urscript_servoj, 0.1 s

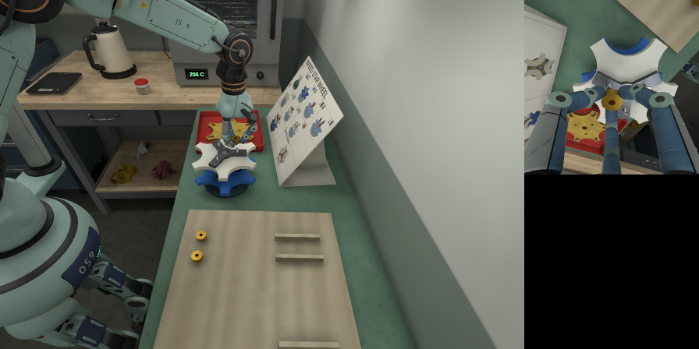R joints -30 29 87 -3 61 -152, 474 265 175, -1 -1 -100, -100 -5 1, 22, tips 0 -19 146, 17 9 146, -16 9 145. Torso joints 315. Base. Camera 539 -347 631, 2 72 -70, 100 0 3
servoj([-0.5161, 0.5057, 1.5155, -0.0535, 1.0625, -2.6524])
rq_move(216)
set_thumb([0.000, -0.019, 0.146])
set_index([0.017, 0.009, 0.146])
set_middle([-0.016, 0.009, 0.145])
set_torso([0.315])
set_base([0.000, 0.000, 0.0000])

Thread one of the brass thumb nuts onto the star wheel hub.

servoj([-0.5215, 0.5235, 1.5135, -0.0585, 1.0399, -2.6480])
rq_move(242)
set_thumb([0.000, -0.006, 0.140])
set_index([0.001, 0.000, 0.137])
set_middle([-0.002, 0.001, 0.137])
